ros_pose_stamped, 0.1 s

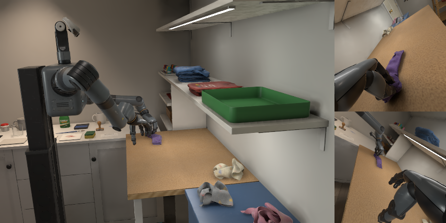R 401 -116 990, 9 14 -99, 58 80 17, 80, tips 17 -2 124, 28 95 124, 6 95 125, -17 95 121. L 502 386 861, 6 -7 -100, -61 78 -9, 0, tips 16 -33 124, 24 -49 124, 6 -49 125, -13 -48 121. Base. Camera 336 -1633 1463, 14 97 -22, 99 -15 -4
right_pose: {position: {x: 0.4006, y: -0.1158, z: 0.9904}, orientation: {x: 0.308, y: 0.948, z: 0.082, w: 0.023}}
right_gripper: {position: 0.0802}
right_thumb: {thumb_x: 0.0169, thumb_y: -0.0018, thumb_z: 0.1238}
right_index: {index_x: 0.0280, index_y: 0.0949, index_z: 0.1244}
right_middle: {middle_x: 0.0056, middle_y: 0.0951, middle_z: 0.1247}
right_ring: {ring_x: -0.0169, ring_y: 0.0950, ring_z: 0.1211}
left_pose: {position: {x: 0.5019, y: 0.3865, z: 0.8612}, orientation: {x: -0.326, y: 0.944, z: -0.043, w: 0.015}}
left_gripper: {position: 0.0000}
left_thumb: {thumb_x: 0.0157, thumb_y: -0.0326, thumb_z: 0.1243}
left_index: {index_x: 0.0236, index_y: -0.0489, index_z: 0.1244}
left_middle: {middle_x: 0.0056, middle_y: -0.0492, middle_z: 0.1251}
left_ring: {ring_x: -0.0127, ring_y: -0.0480, ring_z: 0.1209}
base: {forward: 0.0000, left: 0.0000, turn_left: 0.000}

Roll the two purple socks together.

right_pose: {position: {x: 0.4006, y: -0.1159, z: 0.9905}, orientation: {x: 0.309, y: 0.947, z: 0.083, w: 0.024}}
right_gripper: {position: 0.0799}
right_thumb: {thumb_x: 0.0170, thumb_y: -0.0017, thumb_z: 0.1238}
right_index: {index_x: 0.0284, index_y: 0.0941, index_z: 0.1251}
right_middle: {middle_x: 0.0056, middle_y: 0.0951, middle_z: 0.1244}
right_ring: {ring_x: -0.0169, ring_y: 0.0952, ring_z: 0.1211}
left_pose: {position: {x: 0.5057, y: 0.3824, z: 0.8720}, orientation: {x: -0.310, y: 0.951, z: 0.006, w: -0.003}}
left_thumb: {thumb_x: 0.0208, thumb_y: -0.0686, thumb_z: 0.1083}
left_index: {index_x: 0.0217, index_y: -0.0293, index_z: 0.1149}
left_middle: {middle_x: 0.0056, middle_y: -0.0385, middle_z: 0.1192}
left_ring: {ring_x: -0.0123, ring_y: -0.0478, ring_z: 0.1208}
base: {forward: 0.0000, left: 0.0000, turn_left: -0.001}
